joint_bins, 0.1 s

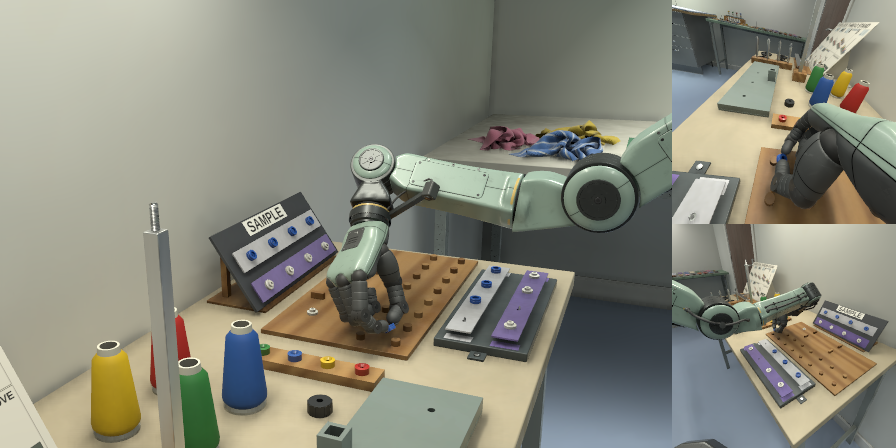R joints 0 44 53 44 -104 -58, 659 150 827, -39 11 -91, 27 96 0, 4, tips 22 37 129, 25 68 131, 8 53 83, -13 49 75. Torso joints 575. Camera 345 1061 1272, 38 -88 -28, -92 -39 -1

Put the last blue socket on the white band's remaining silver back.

128 121 146 126 124 132 0 128 128 128 128 128 128 128 128 128 128 128 128 128
